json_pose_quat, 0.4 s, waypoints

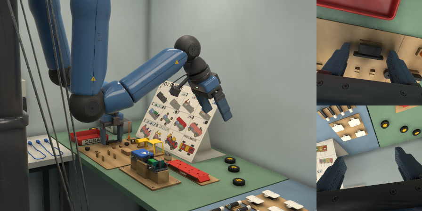R 439 -282 294, 50 -7 -86, 14 99 0, 94. L 437 378 21, 0 0 -100, 100 0 0, 72. Base. Camera -414 -1189 595, 56 80 -23, 82 -57 2
{"right": {"position": [0.439, -0.282, 0.294], "rotation": [0.260, 0.067, 0.963, -0.020], "gripper": 0.094}, "left": {"position": [0.437, 0.378, 0.021], "rotation": [0.001, -0.705, -0.709, 0.002], "gripper": 0.072}, "base": [0.000, 0.000, 0.000]}

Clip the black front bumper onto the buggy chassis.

{"left": {"position": [0.436, 0.378, 0.020], "rotation": [0.000, -0.705, -0.709, 0.001], "gripper": 0.032}}
